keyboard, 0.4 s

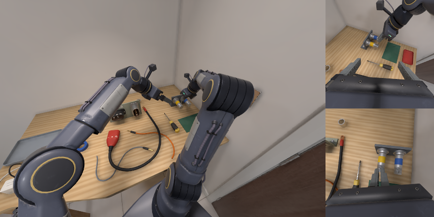R 141 453 605, -27 88 38, 82 0 57, 5. L -4 337 475, 55 70 46, 64 0 -77, 110. Camera 594, 0 67 74, 100 0 0

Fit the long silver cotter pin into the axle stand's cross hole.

R> f4 w1
